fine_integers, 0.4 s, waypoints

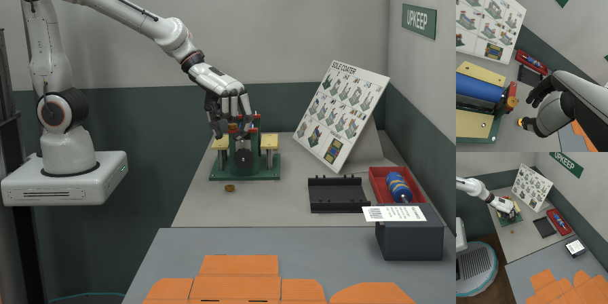R 541 -89 149, 2 -6 -100, 94 -34 4, 35, tips 21 38 177, 33 95 178, 9 94 178, -14 57 94, -30 55 84. Base. Camera 669 -1569 532, -9 96 -28, 100 8 -5
54096,-8937,14940,25282,17633,-254,3543,2089,3788,17681,3317,9481,17833,928,9439,17824,-1371,5675,9394,-3011,5541,8422,0,0,0

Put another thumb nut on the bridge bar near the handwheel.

53886,-11850,10496,20425,23454,-289,3533,2125,3842,17646,3317,9487,17831,928,9445,17821,-1377,5680,9396,-2980,5539,8408,-7,-2,-2
